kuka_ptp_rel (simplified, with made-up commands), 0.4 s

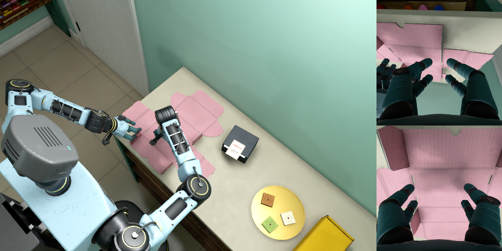R joints 61 6 -79 75 61 -89 -23, 462 30 56, 0 0 -100, 2 100 0, 92, tips 18 -54 131, 19 54 131, -19 54 131, -19 -54 131. L joints 30 66 -65 141 23 -69 -15, 388 166 94, 53 -16 -84, 7 99 -14, 26, tips 19 21 131, 19 -21 131, -19 -21 131, -19 21 131. Torso joints 733. Base. Camera 104 -404 1270, 34 31 -89, 68 -74 1

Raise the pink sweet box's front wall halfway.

R: PTP_REL {A1 -2.02, A2 -0.99, A3 -1.26, A4 -3.27, A5 -1.58, A6 3.04, A7 -1.25}
R: GRIP(92.4)
L: PTP_REL {A1 -2.71, A2 -6.56, A3 -6.10, A4 -2.31, A5 -16.51, A6 -8.02, A7 2.85}
L: GRIP(26.1)
